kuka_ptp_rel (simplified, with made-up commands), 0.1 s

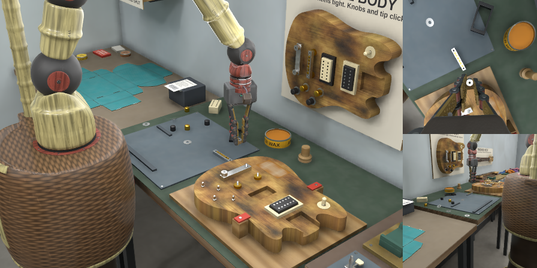R joints 8 14 37 96 1 32 -84, 543 -65 933, 0 1 -100, 97 -25 -1, 15. Torso joints 288. Base. Camera -166 -1270 1695, 38 79 -47, 90 -44 -2

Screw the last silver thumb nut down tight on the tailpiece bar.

PTP_REL {A1 2.04, A2 -0.41, A3 0.04, A4 0.47, A5 0.13, A6 -0.06, A7 -12.61}
GRIP(0.1)
